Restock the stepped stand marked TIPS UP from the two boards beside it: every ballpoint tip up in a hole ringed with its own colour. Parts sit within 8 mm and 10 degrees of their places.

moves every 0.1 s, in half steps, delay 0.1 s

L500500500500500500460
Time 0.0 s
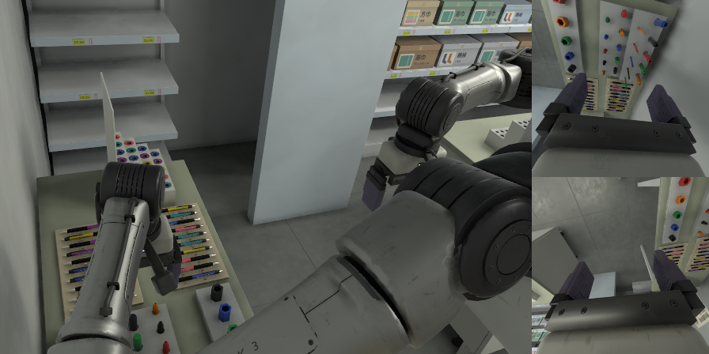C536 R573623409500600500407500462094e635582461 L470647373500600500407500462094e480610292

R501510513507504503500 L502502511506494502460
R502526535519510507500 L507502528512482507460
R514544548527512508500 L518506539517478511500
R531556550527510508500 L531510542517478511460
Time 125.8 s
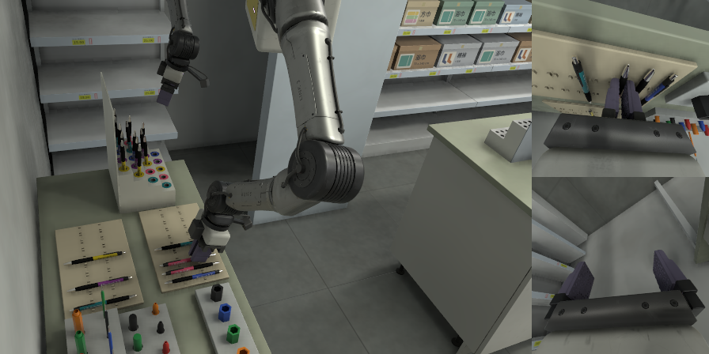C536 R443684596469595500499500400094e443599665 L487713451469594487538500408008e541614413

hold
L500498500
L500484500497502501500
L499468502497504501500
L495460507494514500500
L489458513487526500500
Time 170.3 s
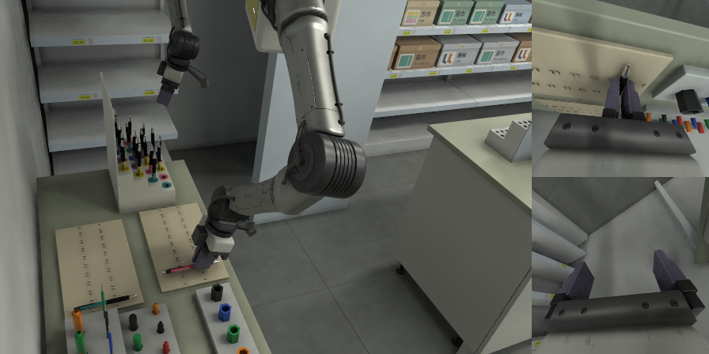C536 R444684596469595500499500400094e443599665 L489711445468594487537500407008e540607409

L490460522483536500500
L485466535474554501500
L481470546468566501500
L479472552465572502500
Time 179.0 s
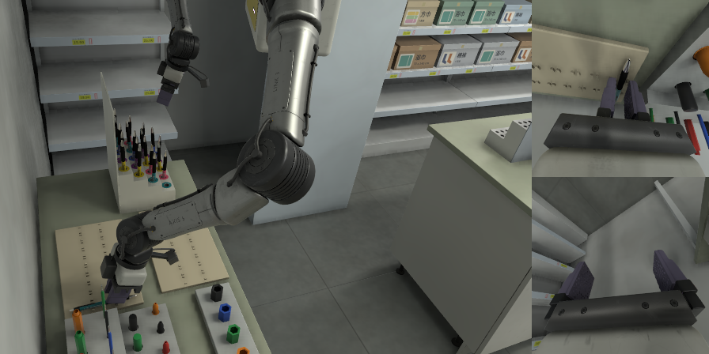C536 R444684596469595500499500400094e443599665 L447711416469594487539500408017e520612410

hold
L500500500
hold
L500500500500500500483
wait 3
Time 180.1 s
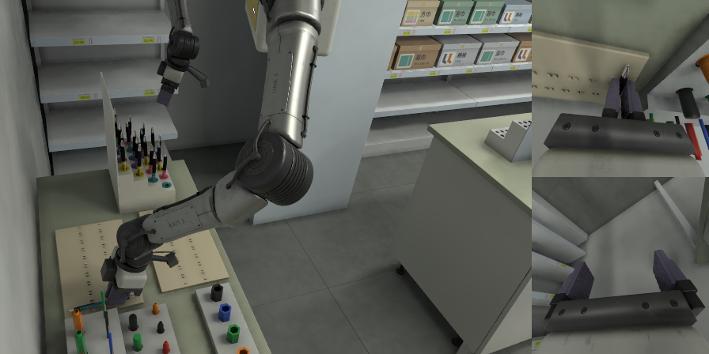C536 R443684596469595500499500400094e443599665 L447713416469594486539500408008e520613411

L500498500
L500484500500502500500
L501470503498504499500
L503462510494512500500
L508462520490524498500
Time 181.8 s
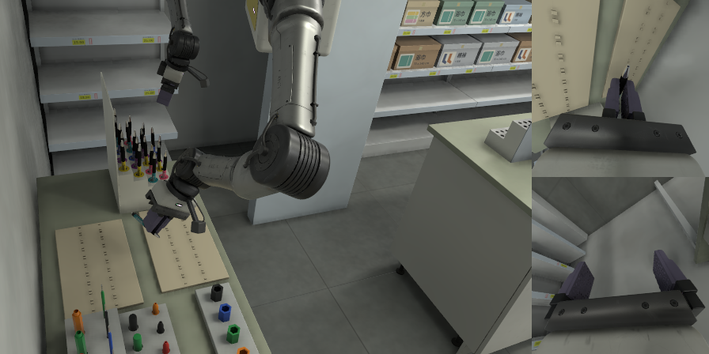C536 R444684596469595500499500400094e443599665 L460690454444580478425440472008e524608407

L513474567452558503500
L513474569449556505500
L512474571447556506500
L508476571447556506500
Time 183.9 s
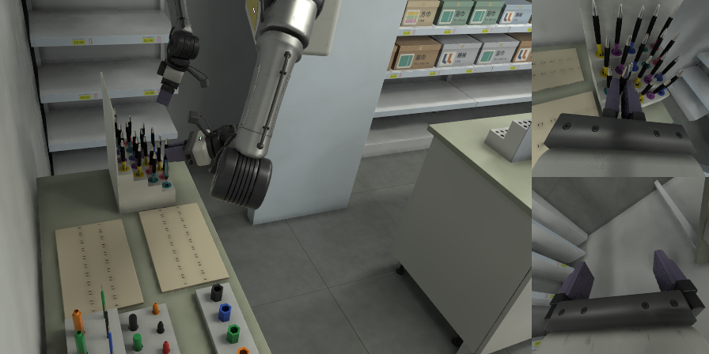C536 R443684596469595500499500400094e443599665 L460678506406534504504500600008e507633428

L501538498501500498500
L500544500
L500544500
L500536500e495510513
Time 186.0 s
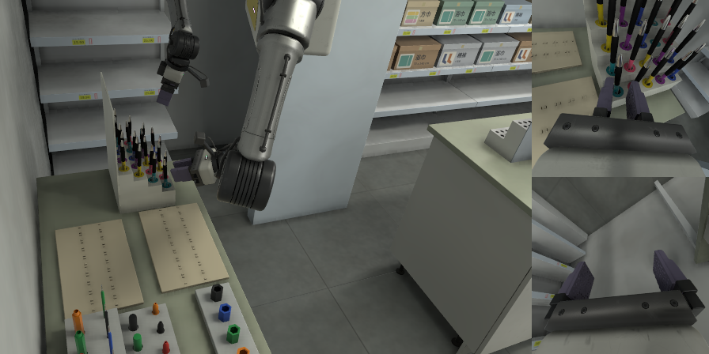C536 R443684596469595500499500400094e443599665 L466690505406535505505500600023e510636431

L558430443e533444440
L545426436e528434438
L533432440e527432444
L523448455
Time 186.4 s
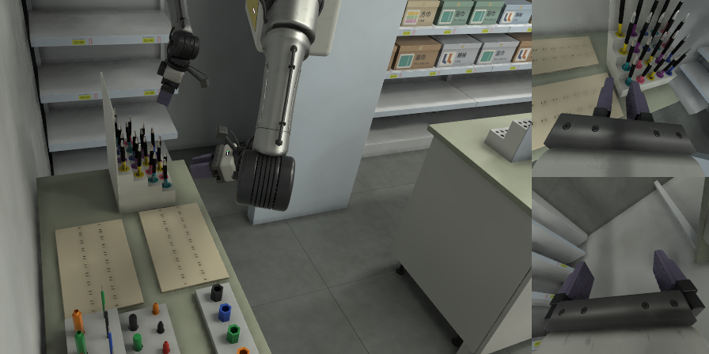C536 R443684596469595500499500400094e443599665 L480676492406535505505500600023e519621416

L513466471
L505484487
hold
hold
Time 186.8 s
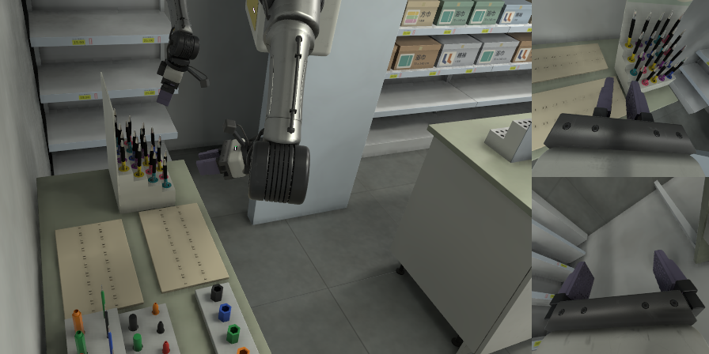C536 R443684596469595500499500400094e443599665 L482669487406535505505500600023e522616412

hold
hold
hold
hold
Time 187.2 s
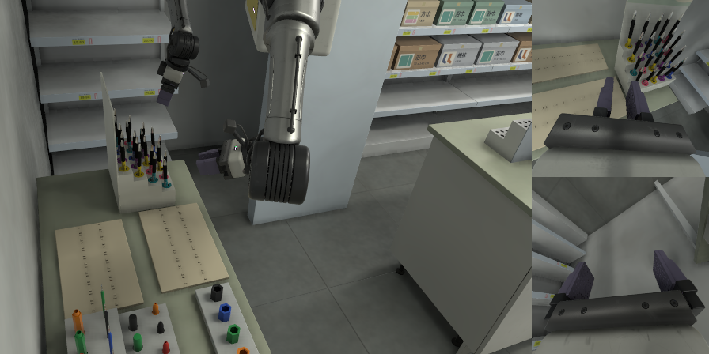C536 R443684596469595500499500400094e443599665 L482669487406535505505500600023e522616412

hold
hold
hold
hold
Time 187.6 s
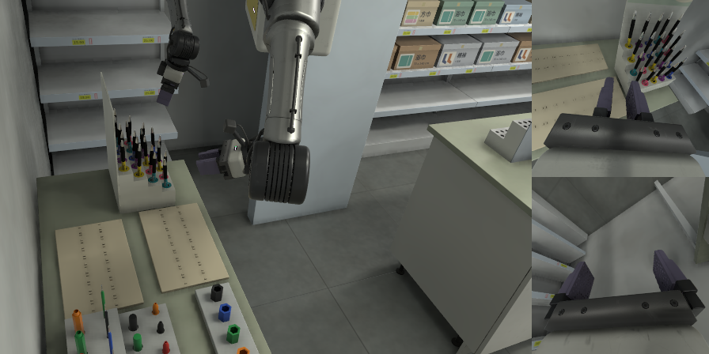C536 R443684596469595500499500400094e443599665 L482669487406535505505500600023e522616412

done
